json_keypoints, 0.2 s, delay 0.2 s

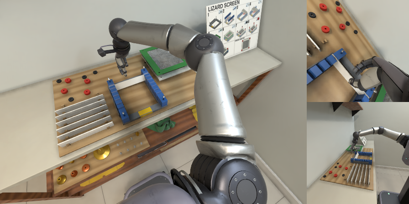R 586 -117 985, -42 0 -91, 91 4 -42, 18, tips 13 24 104, 20 55 105, 5 54 105, -8 34 55. Base. Head -27 56. Camera 115 -34 1415, 50 -25 -83, -45 -89 0
{"arm": {"points": [636.0, -117.5, 1094.0, 568.6, -117.7, 992.9, 603.0, -116.3, 977.0], "thumb": [12.5, 24.1, 104.2], "index": [19.5, 54.8, 105.3], "middle": [5.3, 54.4, 105.5], "ring": [-8.3, 33.5, 55.1]}, "base": [0.0, 0.0, 0.000], "head": [-0.464, 0.970]}

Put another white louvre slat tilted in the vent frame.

{"arm": {"points": [608.9, -25.9, 1114.3, 559.5, -26.1, 1003.4, 596.0, -25.2, 993.5], "thumb": [12.7, 23.9, 104.2], "index": [19.5, 54.9, 105.3], "middle": [5.3, 54.5, 105.4], "ring": [-8.3, 33.5, 55.2]}, "base": [0.1, -0.1, 0.000]}
